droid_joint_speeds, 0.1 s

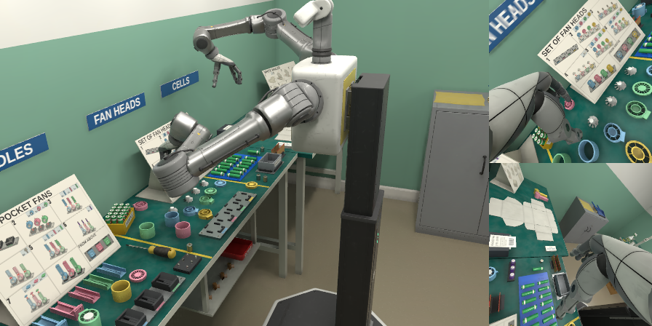R joints 105 64 -104 75 -80 115 -26, 594 -382 413, 0 0 -100, -66 -75 0, 104, tips 9 -10 133, 25 112 135, 6 113 135, -11 113 131. L joints 46 54 -62 128 34 -72 60, 578 139 198, 0 0 -100, -92 39 1, 41, tips 12 -11 134, 16 -90 135, 6 -47 81, -11 -44 71. Torso joints 820. Base. Camera -268 1404 863, 37 -84 -40, -92 -39 -4

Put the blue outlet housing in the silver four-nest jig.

[-0.09, -0.07, -0.48, -0.58, 0.93, -0.05, 1.07, 0.00, 0.000, 0.000, 0.000, 0.000, 0.000, 0.000, 0.000, 0.000, 0.000, 0.000, 0.000, 0.000, -0.37, -0.16, -0.26, -0.27, -0.49, 0.48, -0.26, 0.60, 0.000, 0.000, 0.000, 0.000, 0.000, 0.000, 0.000, 0.000, 0.000, 0.000, 0.000, 0.000, 0.000, 0.000, 0.000, 0.00]
